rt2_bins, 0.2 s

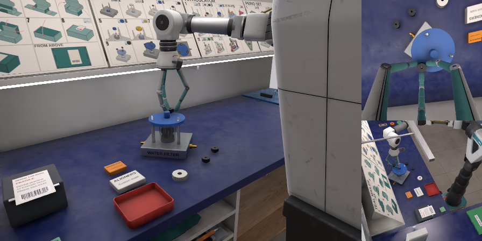R 650 -209 142, 0 0 -100, 64 77 0, 30, tips 0 -21 199, 18 10 200, -19 11 199. Base. Camera -56 272 408, 75 -56 -35, -60 -80 -2

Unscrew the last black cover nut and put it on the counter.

0 128 129 128 128 128 134 223 128 130 128 126 127 128 129 127 128 128 128 128
